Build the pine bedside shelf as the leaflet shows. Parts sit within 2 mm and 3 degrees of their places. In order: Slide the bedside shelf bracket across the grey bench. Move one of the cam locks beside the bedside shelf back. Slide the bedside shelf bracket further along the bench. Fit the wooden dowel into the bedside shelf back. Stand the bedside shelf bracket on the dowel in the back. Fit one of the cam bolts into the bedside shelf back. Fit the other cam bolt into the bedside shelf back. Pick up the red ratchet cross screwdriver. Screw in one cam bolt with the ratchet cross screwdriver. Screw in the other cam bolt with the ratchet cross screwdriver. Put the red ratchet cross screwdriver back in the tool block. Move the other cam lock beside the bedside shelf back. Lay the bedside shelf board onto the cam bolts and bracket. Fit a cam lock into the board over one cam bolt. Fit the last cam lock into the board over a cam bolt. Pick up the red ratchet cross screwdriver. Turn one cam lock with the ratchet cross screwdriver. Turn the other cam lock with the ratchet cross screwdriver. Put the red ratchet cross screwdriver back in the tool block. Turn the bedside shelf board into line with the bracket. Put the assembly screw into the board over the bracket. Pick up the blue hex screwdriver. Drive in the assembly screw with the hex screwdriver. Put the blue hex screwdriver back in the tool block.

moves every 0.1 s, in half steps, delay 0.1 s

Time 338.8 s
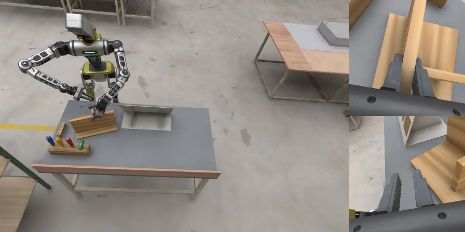C553 R359821527588548503501504400020e250759542 L372822474443580480467501595016e425778554

R436498526495458553500e538394497
R435504521494462558500e539418499
R435510517491468562503e547432497
R439518512489476566500e557440493
R444526509487484567500e567454487
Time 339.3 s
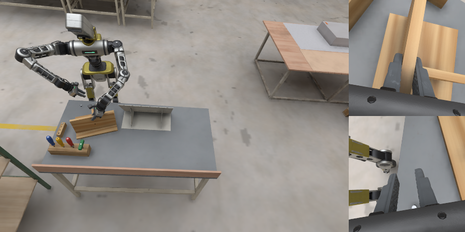C553 R342821534550583525534508406026e259734541 L372822474443580480467501595016e425777554

R448534504482490565500e576468481
R455540500478496563500e587482477
R465552496475504562500e599504469
R475562494472510557500e605530465
R486566492470512550500e599550467
